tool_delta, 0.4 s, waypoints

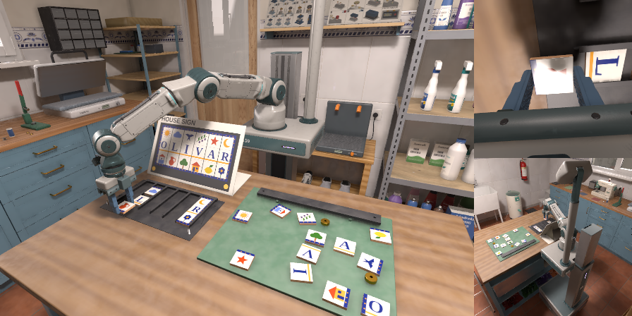R -394 496 705, 0 100 0, 45 0 89, 49. Base. Camera 531, -1 43 90, 100 3 0

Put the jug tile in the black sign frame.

R500500514500500500490 B500500500
